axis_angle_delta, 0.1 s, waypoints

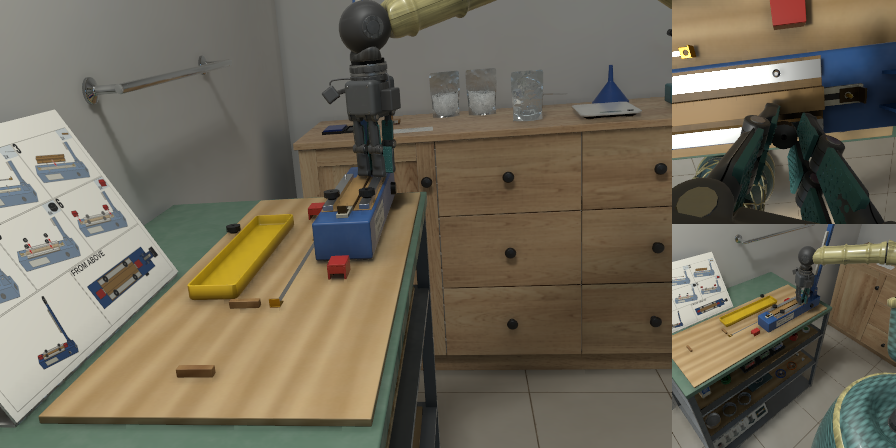R 787 -241 105, 0 -1 -100, -15 -99 0, 21. Base. Camera 331 887 353, 42 -87 -28, -91 -41 -10

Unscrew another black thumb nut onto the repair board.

position: 0.0 -0.1 0.0; rotation: 0.00 0.00 1.00 37.9; gripper: 1.2
base: 0.0 0.0 0.0
